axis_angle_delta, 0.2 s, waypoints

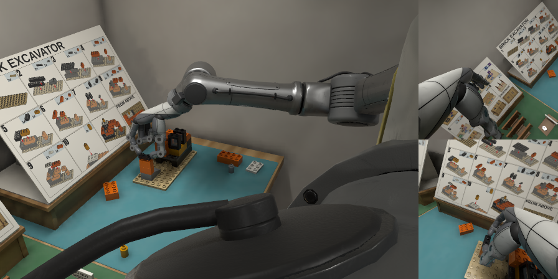R 719 -237 76, -9 35 -93, 96 26 1, 13, tips 16 31 123, 18 71 124, 7 49 67, -11 47 60. L 607 185 370, 0 0 -100, -100 0 0, 104, tips 9 10 133, 25 -112 135, 6 -113 135, -11 -113 131. Base. Camera 87 282 581, 55 -67 -50, -77 -63 0

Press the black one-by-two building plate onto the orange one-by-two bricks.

right position: -0.1 -0.1 -0.1; gripper: 0.0; thumb: 0.1 0.7 -0.2; index: 0.1 -0.7 -0.2; middle: 0.0 0.0 0.0; ring: 0.0 0.0 0.0
left position: 0.0 0.0 0.0
base: 0.0 0.0 0.0
